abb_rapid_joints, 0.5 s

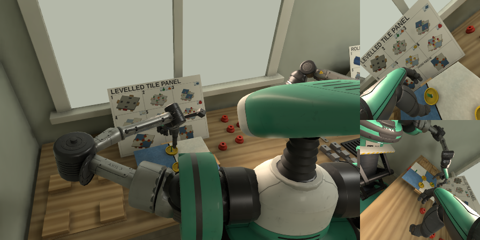R joints 118 54 -102 100 -45 74 116, 443 -135 216, 0 0 -100, -25 97 0, 64, tips 15 7 124, 24 86 126, 7 86 125, -10 40 66, -21 39 59. L joints 113 71 -109 128 55 -73 78, 478 249 122, 1 1 -100, -97 -25 -1, 64, tips 15 -7 125, 24 -86 126, 6 -86 126, -10 -40 66, -21 -39 59. Torso joints 249. Base. Camera -300 258 798, 80 -5 -60, -6 -100 0
T_ROB_R: MoveAbsJ [117.6,54.4,-102.4,99.8,-44.7,74.2,116.0], vmax, fine, tool0;
T_ROB_R: g_MoveTo 63.9;
T_ROB_R: Set_thumb [15.2,7.4,124.3];
T_ROB_R: Set_index [24.1,86.5,125.6];
T_ROB_R: Set_middle [6.6,86.0,125.4];
T_ROB_R: Set_ring [-9.7,40.3,66.1];
T_ROB_R: Set_little [-21.0,38.9,59.3];
T_ROB_L: MoveAbsJ [112.8,71.2,-109.2,127.8,54.6,-73.3,77.9], vmax, fine, tool0;
T_ROB_L: g_MoveTo 64.1;
T_ROB_L: Set_thumb [14.5,-7.1,124.5];
T_ROB_L: Set_index [24.0,-86.0,125.8];
T_ROB_L: Set_middle [6.2,-86.3,125.5];
T_ROB_L: Set_ring [-9.9,-40.3,66.0];
T_ROB_L: Set_little [-21.4,-39.3,59.1];
Set_torso [249.2];
Set_base [0.0,0.0,0.0];

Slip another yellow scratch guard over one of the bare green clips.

T_ROB_R: g_MoveTo 64.3;
T_ROB_R: Set_thumb [15.2,7.2,124.3];
T_ROB_R: Set_index [24.1,86.7,125.6];
T_ROB_R: Set_middle [6.6,85.8,125.4];
T_ROB_R: Set_ring [-9.7,40.4,65.3];
T_ROB_R: Set_little [-20.8,38.8,59.4];
T_ROB_L: MoveAbsJ [111.2,86.6,-108.4,127.2,54.9,-66.6,63.1], vmax, fine, tool0;
T_ROB_L: g_MoveTo 64.5;
T_ROB_L: Set_thumb [14.6,-7.1,124.6];
T_ROB_L: Set_index [24.0,-85.8,125.9];
T_ROB_L: Set_middle [6.1,-86.5,125.6];
T_ROB_L: Set_ring [-9.9,-40.5,66.1];
T_ROB_L: Set_little [-21.2,-39.3,59.1];
Set_base [0.0,0.1,0.0];
